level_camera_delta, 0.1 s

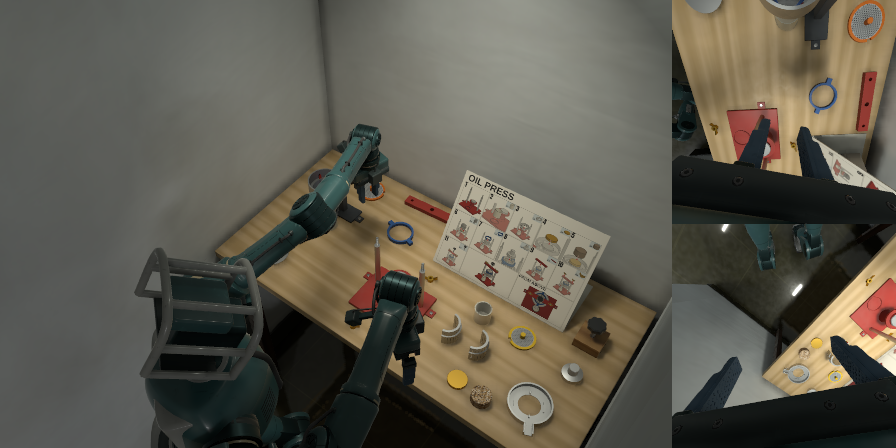R 52 1104 634, 0 100 0, -24 0 97, 110. L 9 1264 1224, 0 100 0, 82 0 57, 34. Base. Camera 2307, -5 75 66, 100 6 0

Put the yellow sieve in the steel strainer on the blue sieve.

L500500500 B505506485
